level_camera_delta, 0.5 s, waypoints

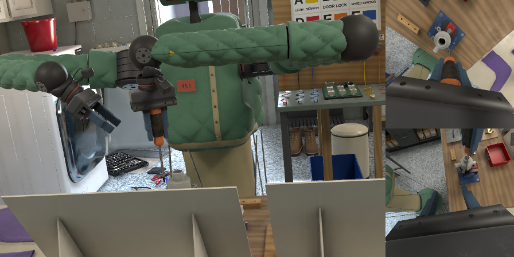R -262 340 1368, 70 70 -10, -14 0 -99, 55. L -132 355 1268, 0 100 0, -97 0 -26, 29. Camera 584, -3 27 96, 99 12 0

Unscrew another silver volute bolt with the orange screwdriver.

R500500500500500500500 L499500466499622499471
